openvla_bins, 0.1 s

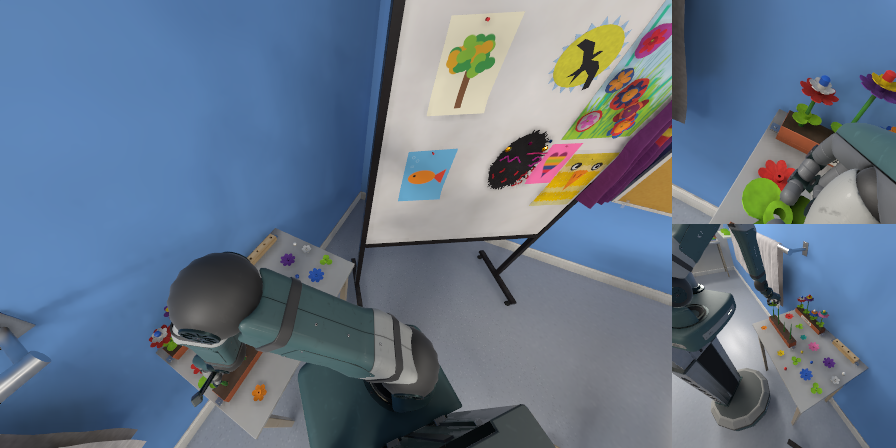R -368 453 660, -7 87 48, -84 -31 44, 7, tips 18 31 107, 18 61 108, 7 44 65. Base. Camera 962, 0 -67 -74

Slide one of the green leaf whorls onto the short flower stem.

128 130 131 128 128 128 0 128 128 128 128 128 128 128 128 128 128 128 128
